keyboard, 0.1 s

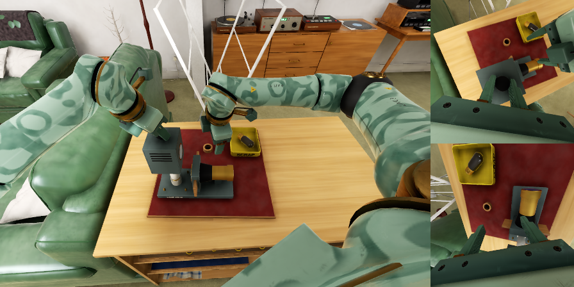R -1 435 426, -8 96 26, 24 27 -93, 76. L -147 361 376, 22 91 35, 84 0 -54, 29. Base. Head -32 47. Camera 1450, 0 73 68, 100 0 0

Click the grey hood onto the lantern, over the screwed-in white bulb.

R> d18 r3 w6 i2 q1 L> d1 s1 x10
